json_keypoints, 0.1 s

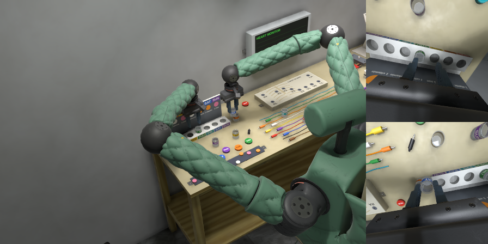R 722 -187 102, -1 0 -100, 27 96 0, 31. L 809 12 92, 0 0 -100, 27 96 0, 45. Base. Camera -365 1003 1279, 63 -49 -61, -68 -72 -12
{"right": {"points": [722.9, -186.7, 221.7, 715.4, -211.5, 101.7, 729.1, -162.0, 101.6]}, "left": {"points": [808.7, 11.6, 212.5, 817.2, 43.1, 92.6, 800.0, -19.4, 92.4]}, "base": [0.0, 0.0, 0.000]}

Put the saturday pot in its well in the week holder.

{"right": {"points": [754.0, -146.0, 219.7, 747.8, -168.3, 99.6, 760.2, -123.5, 99.7]}, "left": {"points": [811.3, 60.0, 208.3, 819.7, 91.4, 88.4, 802.5, 28.8, 88.3]}, "base": [0.0, -0.1, -0.001]}
